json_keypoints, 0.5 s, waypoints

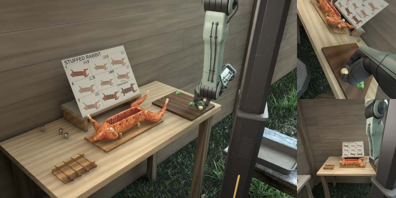R 131 -368 41, 1 0 -100, 99 11 1, 11, tips 20 35 149, 21 76 150, 8 53 80, -14 50 72. Base. Camera -15 1236 839, 25 -86 -44, -95 -30 4
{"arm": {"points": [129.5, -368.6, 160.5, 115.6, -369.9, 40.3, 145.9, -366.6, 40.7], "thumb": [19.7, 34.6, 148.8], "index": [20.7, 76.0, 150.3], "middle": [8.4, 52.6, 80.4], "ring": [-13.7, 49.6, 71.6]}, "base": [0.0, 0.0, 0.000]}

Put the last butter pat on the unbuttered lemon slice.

{"arm": {"points": [276.4, -275.1, 221.4, 266.3, -280.5, 101.5, 283.5, -270.4, 101.3], "thumb": [20.3, 39.9, 147.7], "index": [21.7, 70.1, 149.1], "middle": [8.4, 52.6, 79.9], "ring": [-13.6, 49.4, 72.2]}, "base": [0.2, 0.1, 0.000]}
